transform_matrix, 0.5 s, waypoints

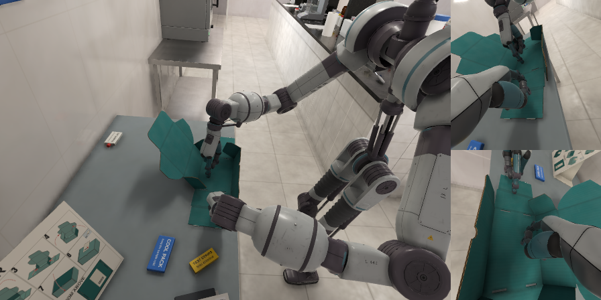R 606 -42 819, -16 -23 -96, 51 81 -29, 0, tips 44 96 117, 40 131 151, 8 50 80. L 581 260 808, 3 -6 -100, -34 94 -7, 0, tips 44 -96 117, 40 -136 149, 8 -50 80. Base. Camera 605 801 1575, -4 -78 -63, -100 -1 8
right matrix: -0.843 0.512 -0.164 0.606 0.538 0.810 -0.234 -0.042 0.014 -0.285 -0.958 0.819; gripper: 0.000; thumb: 0.044 0.096 0.117; index: 0.040 0.131 0.151; middle: 0.008 0.050 0.080
left matrix: -0.941 -0.338 0.032 0.581 -0.339 0.939 -0.064 0.260 -0.009 -0.071 -0.997 0.808; gripper: 0.000; thumb: 0.044 -0.096 0.117; index: 0.040 -0.136 0.149; middle: 0.008 -0.050 0.080
base: 0.000 0.000 0.000

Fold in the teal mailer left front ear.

right matrix: -0.840 0.499 -0.211 0.600 0.542 0.775 -0.325 -0.051 0.001 -0.388 -0.922 0.799; thumb: 0.045 0.096 0.117; index: 0.037 0.119 0.155; middle: 0.008 0.049 0.080
left matrix: -0.902 -0.320 0.291 0.496 -0.336 0.942 -0.005 0.271 -0.273 -0.102 -0.957 0.797
